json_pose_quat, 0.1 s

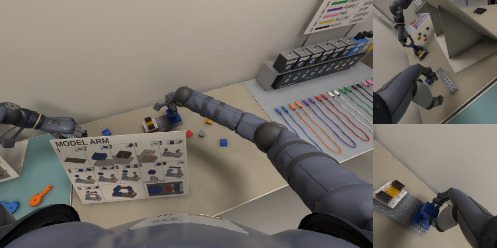R 590 84 82, 1 1 -100, 88 48 1, 25, tips 15 26 124, 24 66 125, 5 66 125, -10 43 56, -22 42 51. L 411 492 89, 0 0 -100, -20 98 0, 42, tips 15 -18 124, 24 -75 125, 7 -75 125, -10 -41 66, -22 -39 60. Base. Head 2 57. Camera 116 2 691, 54 2 -84, 3 -100 0
{"right": {"position": [0.590, 0.084, 0.082], "rotation": [0.003, 0.512, 0.859, 0.006], "gripper": 0.025, "thumb": [0.015, 0.026, 0.124], "index": [0.024, 0.066, 0.125], "middle": [0.005, 0.066, 0.125], "ring": [-0.010, 0.043, 0.056], "little": [-0.022, 0.042, 0.051]}, "left": {"position": [0.411, 0.492, 0.089], "rotation": [0.003, -0.101, 0.995, 0.001], "gripper": 0.042, "thumb": [0.015, -0.018, 0.124], "index": [0.024, -0.075, 0.125], "middle": [0.007, -0.075, 0.125], "ring": [-0.010, -0.041, 0.066], "little": [-0.022, -0.039, 0.060]}, "base": [0.000, 0.000, 0.000], "head": [0.029, 0.999]}

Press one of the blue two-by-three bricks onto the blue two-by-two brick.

{"right": {"position": [0.591, 0.081, 0.069], "rotation": [0.002, 0.513, 0.858, 0.000], "gripper": 0.010, "thumb": [0.019, 0.065, 0.107], "index": [0.021, 0.045, 0.118], "middle": [0.005, 0.047, 0.116], "little": [-0.021, 0.041, 0.052]}, "left": {"position": [0.413, 0.492, 0.088], "rotation": [0.001, -0.101, 0.995, 0.001], "gripper": 0.043, "middle": [0.006, -0.076, 0.125], "little": [-0.021, -0.039, 0.060]}}
